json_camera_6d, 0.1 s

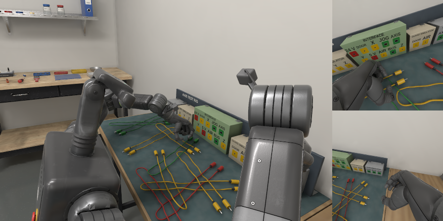R 217 108 469, -17 66 73, 95 -8 29, 22, tips 15 29 124, 21 65 125, 4 67 125, -12 68 122, -28 69 109. L 92 141 1002, 18 98 4, -83 18 -54, 15, tips 17 -25 106, 17 -67 108, 6 -43 74, -10 -40 66, -21 -39 59. Base. Camera 531, 2 -94 -35
{"right": {"position": [0.217, 0.108, 0.469], "rotation": [-0.249, -0.748, 0.616, 0.954, -0.080, 0.288], "gripper": 0.022, "thumb": [0.015, 0.029, 0.124], "index": [0.021, 0.065, 0.125], "middle": [0.004, 0.067, 0.125], "ring": [-0.012, 0.068, 0.122], "little": [-0.028, 0.069, 0.109]}, "left": {"position": [0.092, 0.141, 1.002], "rotation": [0.534, -0.061, -0.843, -0.826, 0.175, -0.536], "gripper": 0.015, "thumb": [0.017, -0.025, 0.106], "index": [0.017, -0.067, 0.108], "middle": [0.006, -0.043, 0.074], "ring": [-0.010, -0.040, 0.066], "little": [-0.021, -0.039, 0.059]}, "base": [0.000, 0.000, 0.000]}

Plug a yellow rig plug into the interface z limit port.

{"right": {"position": [0.217, 0.108, 0.469], "rotation": [-0.251, -0.750, 0.612, 0.954, -0.087, 0.286], "gripper": 0.024, "thumb": [0.015, 0.027, 0.125], "index": [0.021, 0.067, 0.125], "middle": [0.004, 0.067, 0.126], "ring": [-0.012, 0.068, 0.122], "little": [-0.028, 0.069, 0.109]}, "left": {"position": [0.095, 0.153, 1.009], "rotation": [0.531, -0.069, -0.844, -0.826, 0.177, -0.535], "gripper": 0.012, "thumb": [0.017, -0.027, 0.106], "index": [0.018, -0.065, 0.107], "middle": [0.006, -0.043, 0.074], "ring": [-0.010, -0.040, 0.066], "little": [-0.021, -0.039, 0.059]}, "base": [0.000, 0.000, 0.000]}
